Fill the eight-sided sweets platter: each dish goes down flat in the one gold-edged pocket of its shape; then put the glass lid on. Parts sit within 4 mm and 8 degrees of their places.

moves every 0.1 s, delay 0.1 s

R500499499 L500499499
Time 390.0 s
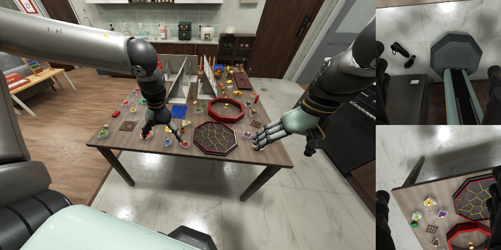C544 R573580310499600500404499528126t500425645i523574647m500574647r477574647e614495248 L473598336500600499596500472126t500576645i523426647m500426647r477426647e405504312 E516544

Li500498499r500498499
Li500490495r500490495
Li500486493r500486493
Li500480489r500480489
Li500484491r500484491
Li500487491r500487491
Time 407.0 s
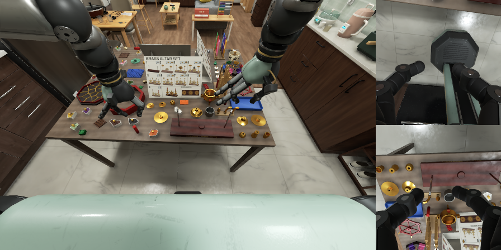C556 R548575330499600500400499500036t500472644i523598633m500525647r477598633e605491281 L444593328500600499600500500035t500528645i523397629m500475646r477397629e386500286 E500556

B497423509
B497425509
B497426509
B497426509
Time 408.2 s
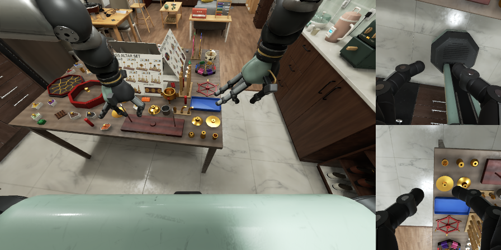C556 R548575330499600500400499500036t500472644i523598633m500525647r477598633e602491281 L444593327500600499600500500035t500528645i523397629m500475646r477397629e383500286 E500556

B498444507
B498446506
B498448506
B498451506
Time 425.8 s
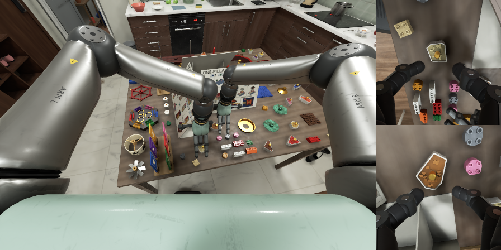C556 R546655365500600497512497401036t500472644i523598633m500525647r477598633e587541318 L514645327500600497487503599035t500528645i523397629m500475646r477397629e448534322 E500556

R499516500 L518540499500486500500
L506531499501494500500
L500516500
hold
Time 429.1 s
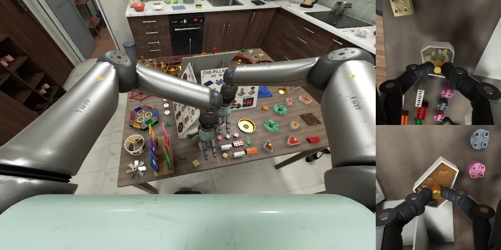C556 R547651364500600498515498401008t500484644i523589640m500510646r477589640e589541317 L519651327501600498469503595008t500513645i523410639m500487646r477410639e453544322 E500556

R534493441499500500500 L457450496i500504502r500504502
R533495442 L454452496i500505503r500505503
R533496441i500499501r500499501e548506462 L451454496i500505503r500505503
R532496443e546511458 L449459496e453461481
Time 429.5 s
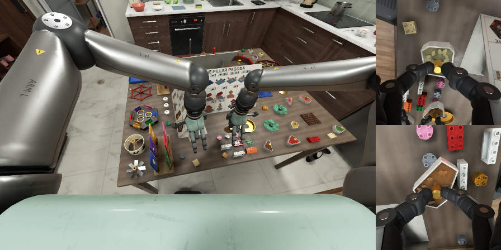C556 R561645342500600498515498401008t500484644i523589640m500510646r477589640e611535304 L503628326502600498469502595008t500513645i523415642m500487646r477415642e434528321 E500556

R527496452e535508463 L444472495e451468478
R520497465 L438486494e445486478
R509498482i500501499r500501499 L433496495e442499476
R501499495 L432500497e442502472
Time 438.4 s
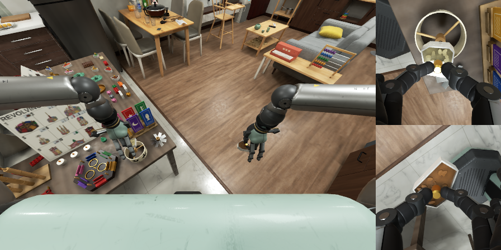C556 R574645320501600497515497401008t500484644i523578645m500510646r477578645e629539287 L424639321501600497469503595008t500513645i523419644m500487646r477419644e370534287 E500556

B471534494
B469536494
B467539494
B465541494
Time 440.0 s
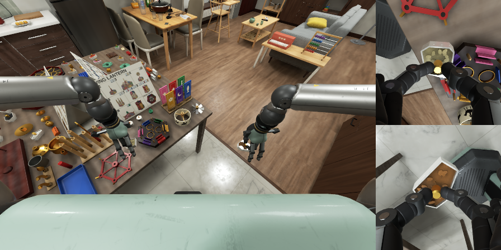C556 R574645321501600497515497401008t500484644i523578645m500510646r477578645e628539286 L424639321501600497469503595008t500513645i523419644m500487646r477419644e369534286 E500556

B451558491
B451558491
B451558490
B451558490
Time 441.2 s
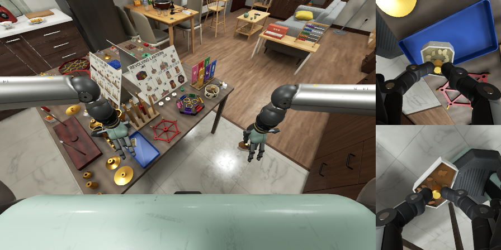C556 R574644321501600497515497401008t500484644i523578645m500510646r477578645e631539290 L424639321501600497469503595008t500513645i523419644m500487646r477419644e372534288 E500556

B456553492
B457551492
B458550492
B460548492
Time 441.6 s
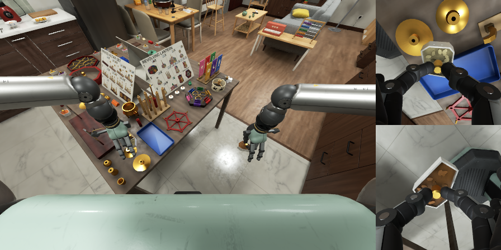C556 R575645321501600497515497401008t500484644i523578645m500510646r477578645e631539289 L424639321501600497469503595008t500513645i523419644m500487646r477419644e372534288 E500556

B461546492
B463543493
B464542494
B466541494
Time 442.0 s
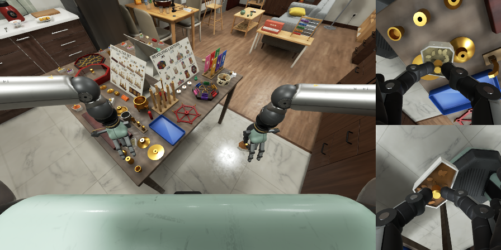C556 R574645321501600497515497401008t500484644i523578645m500510646r477578645e631539289 L424639321501600497469503595008t500513645i523419644m500487646r477419644e371534288 E500556

B468538494
B470535494
B471533494
B473531495
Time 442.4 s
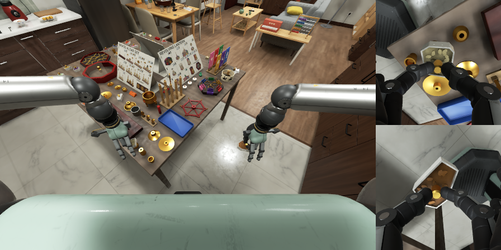C556 R575644321501600497515497401008t500484644i523578645m500510646r477578645e630539289 L424639321501600497469503595008t500513645i523419644m500487646r477419644e371534288 E500556

B476529495
Ri500499500m500484493r500499500 B479526496
B480523496
B483520497
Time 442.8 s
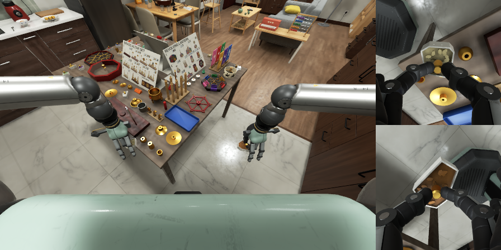C556 R575644321501600497515497401008t500484644i523578645m500510647r477578645e630539288 L424639322501600497469503595008t500513645i523419644m500487646r477419644e371534287 E500556

B485518497
B487515498
B490511498
B493509499
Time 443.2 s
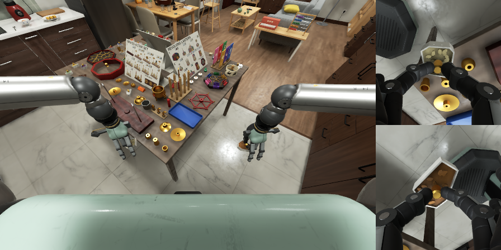C556 R575644321501600497515497401008t500484644i523577645m500510647r477577645e629539287 L424639321501600497469503595008t500513645i523419644m500487646r477419644e370534287 E500556

B495506499
B497503499
hold
hold
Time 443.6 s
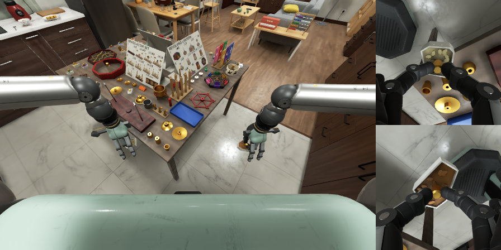C556 R575645321501600497515497401008t500484644i523577645m500510647r477577645e629539287 L424639321501600497469503595008t500513645i523419644m500487646r477419644e369534286 E500556

hold
hold
hold
hold
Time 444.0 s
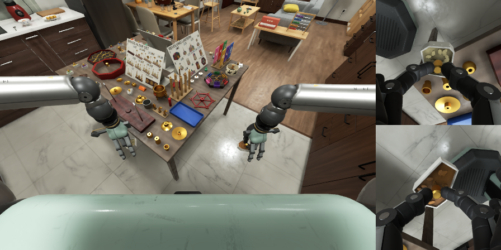C556 R574645321501600497515497401008t500484644i523577645m500510647r477577645e628539286 L424639321501600497469503595008t500513645i523419644m500487646r477419644e369534286 E500556

B500502499
B500505497
B501509495
B501513494
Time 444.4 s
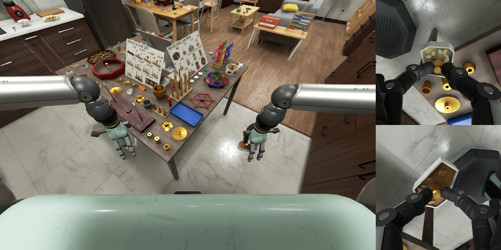C556 R574645321500600497515497401008t500484644i523577645m500510647r477577645e628539287 L424639321501600497469503595008t500513645i523419644m500487646r477419644e369534286 E500556

B501517492
B501521490
B502525489
B502528487
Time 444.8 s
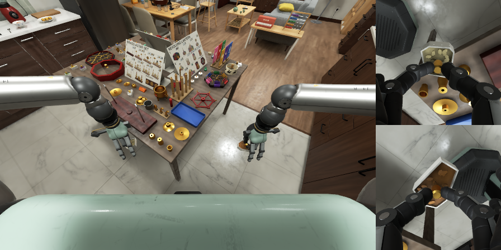C556 R574645321501600497515497401008t500484644i523577645m500510647r477577645e629539287 L424639321501600497469503595008t500513645i523419644m500487646r477419644e370534286 E500556

B502532485
B503535483
B503538481
B504541480
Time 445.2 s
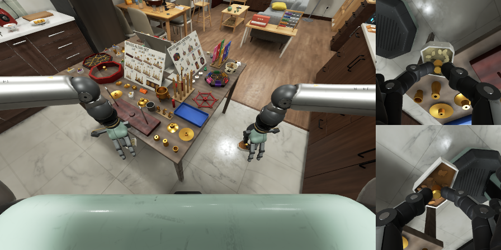C556 R574645321501600497515497401008t500484644i523577645m500510647r477577645e630539287 L424639321501600497469503595008t500513645i523419644m500487646r477419644e370534285 E500556

B504545479
B504548477
B504551475
B504553474
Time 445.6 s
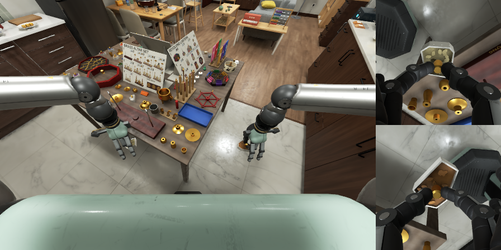C556 R574645321501600497515497401008t500484644i523577645m500510647r477577645e630539288 L424639321501600497469503595008t500513645i523419644m500487646r477419644e371534285 E500556

B505556473
B505558472
B506561471
B506564470
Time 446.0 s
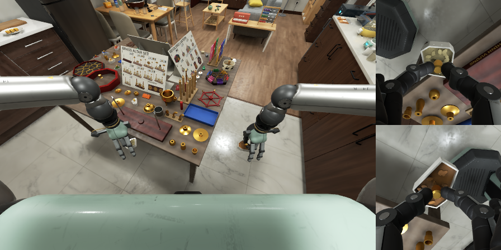C556 R574645321501600497515497401008t500484644i523577645m500510647r477577645e631539288 L424639321501600497469503595008t500513645i523419644m500487646r477419644e371534285 E500556

B506565469
B506567467
B506569466
B506570466
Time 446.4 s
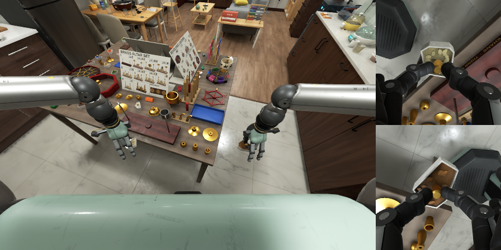C556 R574645321501600497515497401008t500484644i523577645m500510647r477577645e631539288 L424639321501600497469503595008t500513645i523419644m500487646r477419644e372534284 E500556

B507572466
B507573465
B507574465
B507575463
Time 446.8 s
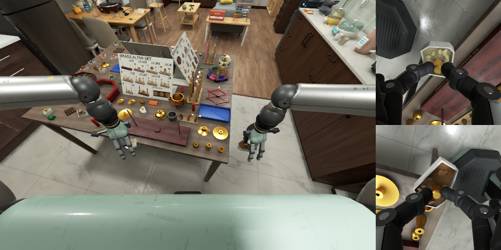C556 R574645321501600497515497401008t500484644i523577645m500510647r477577645e631539288 L424639321501600497469503595008t500513645i523419644m500487646r477419644e372534284 E500556

B507574464
B507576463
B508576463
B508577463
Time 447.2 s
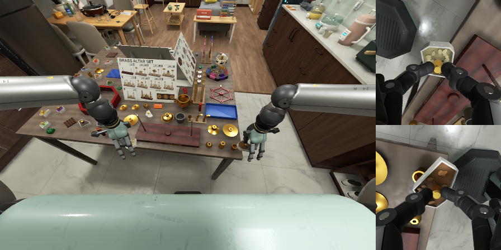C556 R574645321501600497515497401008t500484644i523577645m500510647r477577645e631539288 L424639321501600497469503595008t500513645i523419644m500487646r477419644e372534284 E500556

B507577463
B507575464
B507575464
B507574465
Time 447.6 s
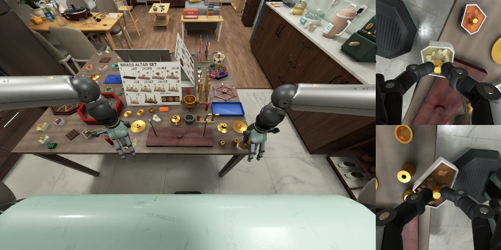C556 R575644321501600497515497401008t500484644i523577645m500510647r477577645e632539288 L424639321501600497469503595008t500513645i523419644m500487646r477419644e373534284 E500556

B507574464
B507572465
B507571466
B506569467
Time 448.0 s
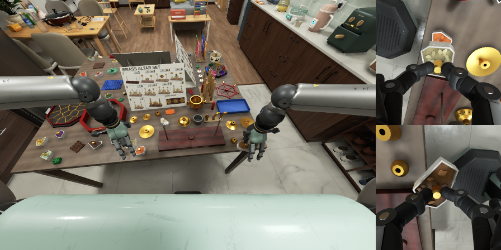C556 R574645321501600497515497401008t500484644i523577645m500510647r477577645e631539288 L424639321501600497469503595008t500513645i523419644m500487646r477419644e372534284 E500556

B506567468
B506566468
B506564469
B506562470
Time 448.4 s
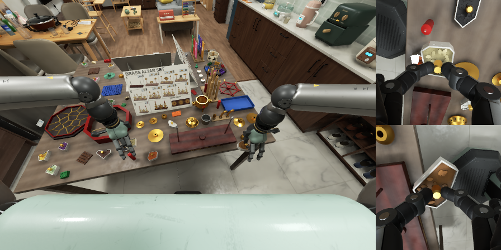C556 R574645321501600497515497401008t500484644i523577645m500510647r477577645e631539288 L424639321501600497469503595008t500513645i523419644m500487646r477419644e372534285 E500556

B505560471
B505557472
B505554474
B505552475
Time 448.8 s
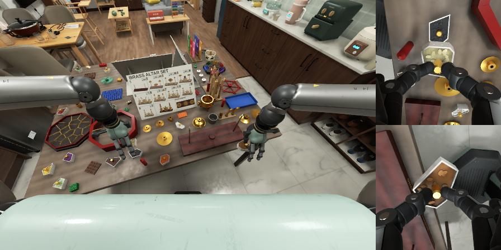C556 R575644321501600497515497401008t500484644i523577645m500510647r477577645e631539288 L424639321501600497469503595008t500513645i523419644m500487646r477419644e372534285 E500556

B504549476
B503545478
B503542480
B503540481
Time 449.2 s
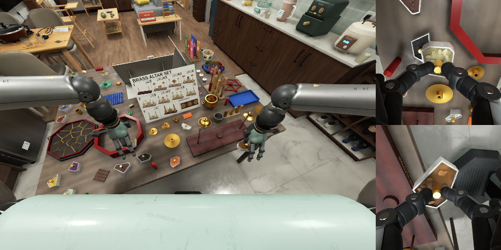C556 R575644321501600497515497401008t500484644i523577645m500510647r477577645e631539287 L424639321501600497469503595008t500513645i523419644m500487646r477419644e371534285 E500556

B503537482
B503533484
B502529486
B502526488
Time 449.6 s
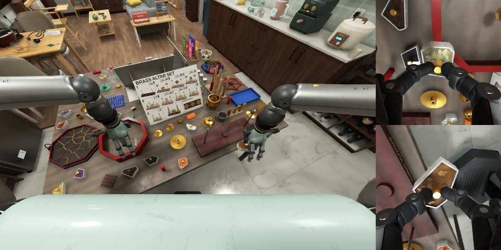C556 R575644321501600497515497401008t500484644i523577645m500510647r477577645e630539287 L424639321501600497469503595008t500513645i523419644m500487646r477419644e371534285 E500556

B502522490
B501518491
B500514493
B501511495
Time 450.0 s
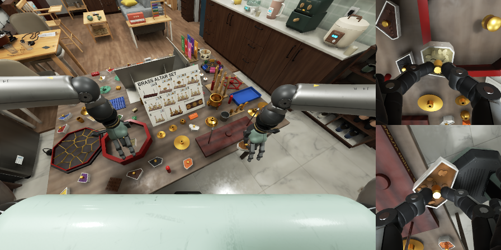C556 R575644321501600497515497401008t500484644i523577645m500510647r477577645e629539287 L424639321501600497469503595008t500513645i523419644m500487646r477419644e370534286 E500556

B501507497
hold
hold
hold
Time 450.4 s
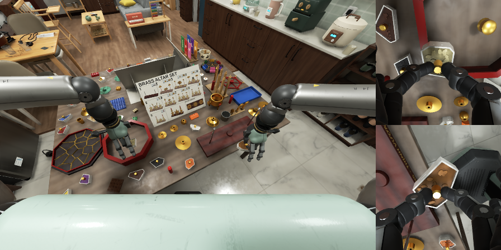C556 R575644321501600497515497401008t500484644i523577645m500510647r477577645e629539286 L424639321501600497469503595008t500513645i523419644m500487646r477419644e369534286 E500556

hold
hold
hold
L487500500500497500500
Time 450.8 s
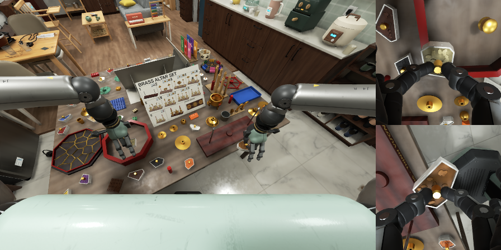C556 R574645321501600497515497401008t500484644i523577645m500510647r477577645e628539286 L424639321501600497469503595008t500513645i523419644m500487646r477419644e369534286 E500556

L472500500500494500500
L455501500500491500500
L443502501500489500500
L438503502501487500500
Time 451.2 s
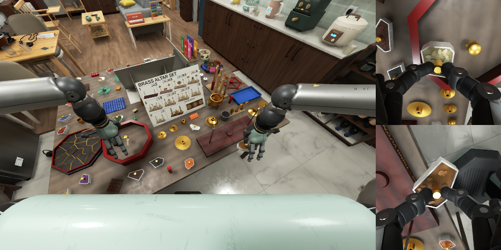C556 R574645321501600497515497401008t500484644i523577645m500510647r477577645e628539286 L410640322501600497460503591008t500513645i523419644m500487646r477419644e363537278 E500556

L437503502501487500500e486508467
L438504502500487501500e490512475
L439504502500487501500
L438505501500487501500
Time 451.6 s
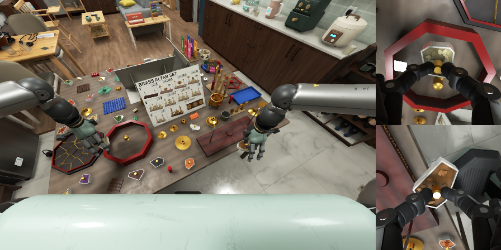C556 R574645321501600497515497401008t500484644i523577645m500510647r477577645e629539287 L383642324502600498442503582008t500513645i523419644m500487646r477419644e357543263 E500556

L439504502500487500500
L439504502500487500500
L440504502501488501500
L438505502501487502500
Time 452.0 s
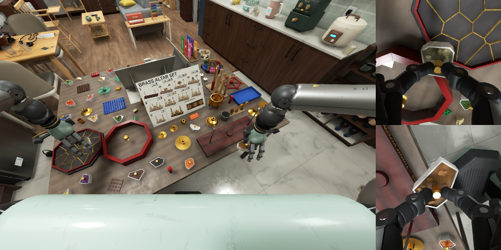C556 R575645321501600497515497401008t500484644i523577645m500510647r477577645e629539287 L356644325503600498428504569008t500513645i523419644m500487646r477419644e355546258 E500556

L440505502500487501500
L442509503500488501500
L448515503501489501500
L467522501501493501500
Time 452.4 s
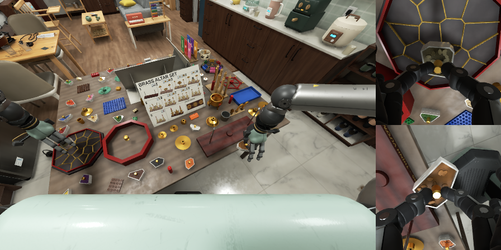C556 R575645321501600497515497401008t500484644i523577645m500510647r477577645e629539287 L330648326503600498416503555008t500513645i523419644m500487646r477419644e357547264 E500556

L487525499500497501500
L499516499t500489496m500520491
hold
hold
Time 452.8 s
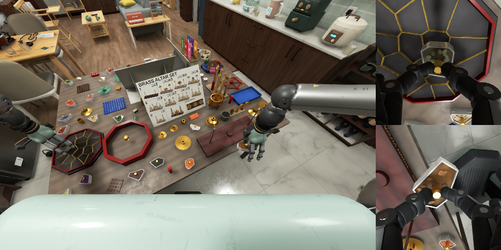C556 R575645321501600497515497401008t500484644i523577645m500510647r477577645e629539286 L324657326502600498414503551008t500513645i523419644m500488646r477419644e360551271 E500556

hold
hold
hold
hold
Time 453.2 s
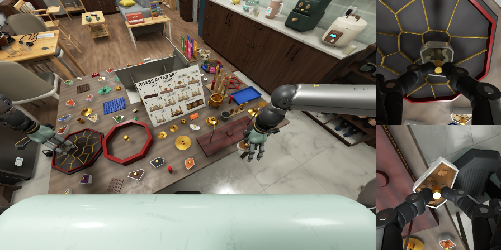C556 R575645321501600497515497401008t500484644i523577645m500510647r477577645e629539287 L324657326502600499414503551008t500514645i523419644m500488646r477419644e360551271 E500556

L502498499
hold
hold
hold
L501503496502502502500
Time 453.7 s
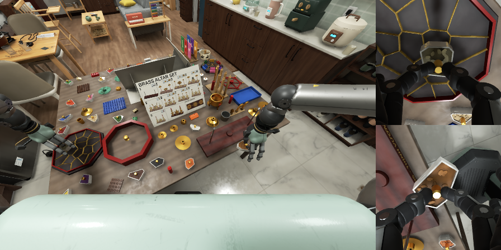C556 R575645321501600497515497401008t500484644i523577645m500510647r477577645e629539287 L324657326502600499414503551008t500514645i523419644m500488646r477419644e360551271 E500556

L502507493503504504500
L502507493503504503500
L502505495502503502500m500518492
L502507497
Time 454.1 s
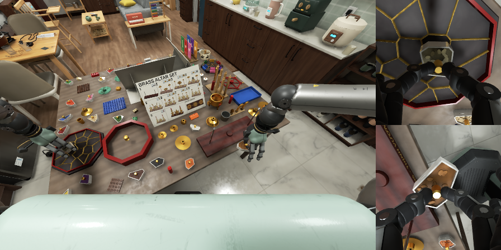C556 R575645321501600497515497401008t500484644i523577645m500510647r477577645e629539287 L324660325498600502416497555008t500514645i523419644m500488646r477419644e358551266 E500556

L502509499
L501509500
L501508499
L501506499e502507502
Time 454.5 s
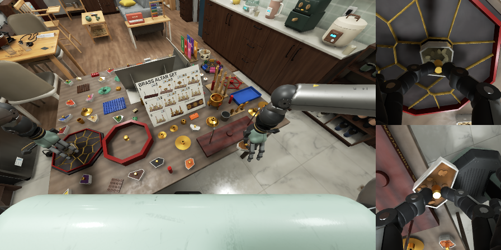C556 R575645321501600497515497401008t500484644i523577645m500510647r477577645e629539286 L324664324498600502417497556008t500514645i523419644m500488646r477419644e358553266 E500556

L501503499e502508500
L500500499e502505501
Le502500503
hold
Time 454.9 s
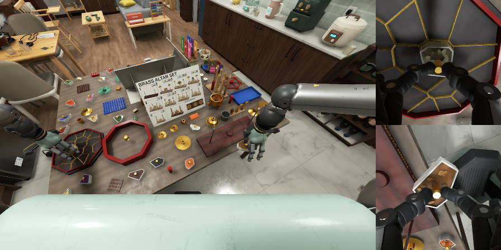C556 R575645321501600497515497401008t500484644i523577645m500510647r477577645e629539287 L324666324498600502417497555008t500514645i523419644m500488646r477419644e358555266 E500556

hold
L501500498t500490496m500513494
L501501499t500497499m500505498
Lt500501500m500499500
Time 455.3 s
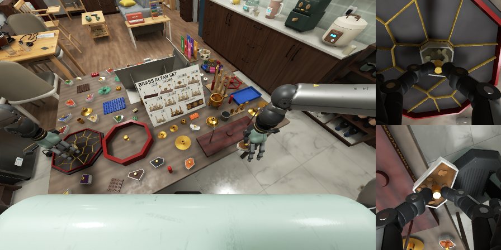C556 R574645321501600497515497401008t500484644i523577645m500510647r477577645e629539287 L324666324498600502417497555008t500514645i523419644m500488646r477419644e358555266 E500556

hold
Lt500501500
L501498499t500501500m500500499
L501488498t500503500m500498500
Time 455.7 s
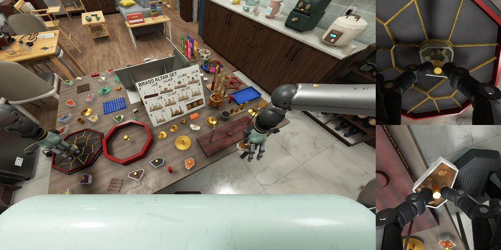C556 R575645321501600497515497401008t500484644i523577645m500510647r477577645e629539287 L324666324498600502417497555012t500515646i523419644m500486647r477419644e358555267 E500556

L503477498t500508500i500493496m500493500r500493496
L515469497500496500500t500510499i500488493m500490500r500488493
L531467495500492500500t500511499i500485490m500489500r500485490
L547478493500487500500i500487490m500493500r500487490
